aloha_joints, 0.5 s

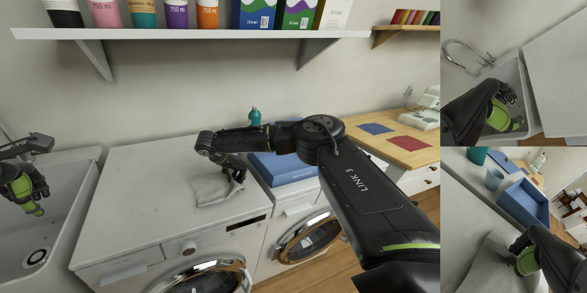R joints 99 22 -115 76 79 -99 138, 555 -226 866, 0 -1 -100, 6 -100 1, 2, tips 15 30 123, 21 47 124, 4 46 125, -13 47 121, -28 49 109. L joints 86 61 -61 119 64 -101 66, 466 282 1025, -1 0 -100, -95 -30 1, 40, tips 15 -19 124, 21 -74 125, 4 -75 125, -13 -75 122, -28 -77 109. Torso joints 351. Base. Camera 106 -25 1339, 79 -26 -55, -31 -95 0
[1.496, 1.058, -1.073, 2.079, 1.121, -1.764, 1.159, 0.42, 0.015, -0.019, 0.124, 0.021, -0.074, 0.125, 0.004, -0.075, 0.125, -0.013, -0.075, 0.122, -0.028, -0.077, 0.109, 1.733, 0.391, -2.009, 1.333, 1.377, -1.733, 2.413, 0.02, 0.015, 0.030, 0.123, 0.021, 0.047, 0.124, 0.004, 0.046, 0.125, -0.013, 0.047, 0.121, -0.028, 0.049, 0.109, 0.351, 0.000, 0.000, 0.000]

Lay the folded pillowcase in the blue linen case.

[1.497, 1.060, -1.072, 2.082, 1.123, -1.764, 1.159, 0.42, 0.015, -0.019, 0.124, 0.021, -0.075, 0.125, 0.004, -0.075, 0.125, -0.013, -0.075, 0.121, -0.028, -0.077, 0.109, 1.774, 0.406, -1.989, 1.347, 1.391, -1.776, 2.387, 0.00, 0.019, 0.066, 0.108, 0.019, 0.028, 0.114, 0.005, 0.037, 0.120, -0.013, 0.047, 0.122, -0.028, 0.049, 0.109, 0.351, 0.000, 0.000, 0.000]
